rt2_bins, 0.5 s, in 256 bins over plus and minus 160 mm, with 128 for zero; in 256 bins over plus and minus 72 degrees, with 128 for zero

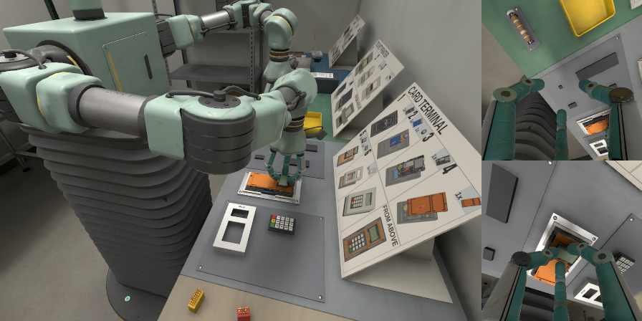R 487 8 49, -2 -2 -100, -3 -100 2, 21, tips 0 -14 145, 19 8 147, -19 8 147. L 422 271 134, 0 0 -100, 100 1 0, 62, tips 0 39 147, 34 -19 147, -34 -20 147. Base. Camera 517 -521 486, -23 77 -60, 97 26 -3

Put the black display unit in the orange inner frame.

0 128 127 122 128 128 129 245 128 128 128 128 128 128 128 128 128 128 128 128 128 128 128 143 128 128 128 128 128 128 128 128 128 128 128 128
